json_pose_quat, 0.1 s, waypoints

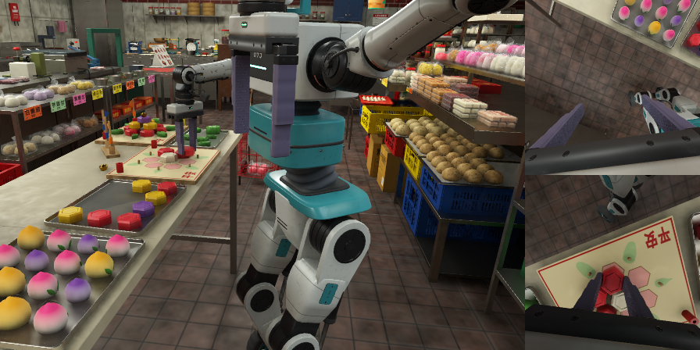R 223 -438 63, 0 1 -100, 88 48 0, 45. L 325 407 323, 0 0 -100, 0 -100 0, 128. Base. Camera 562 933 467, -40 -85 -34, -91 41 2
{"right": {"position": [0.223, -0.438, 0.063], "rotation": [0.001, -0.511, -0.860, -0.003], "gripper": 0.045}, "left": {"position": [0.325, 0.407, 0.323], "rotation": [0.000, -1.000, -0.001, -0.001], "gripper": 0.128}, "base": [0.000, 0.000, 0.000]}

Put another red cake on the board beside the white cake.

{"right": {"position": [0.224, -0.438, 0.035], "gripper": 0.044}, "left": {"position": [0.327, 0.406, 0.323]}}
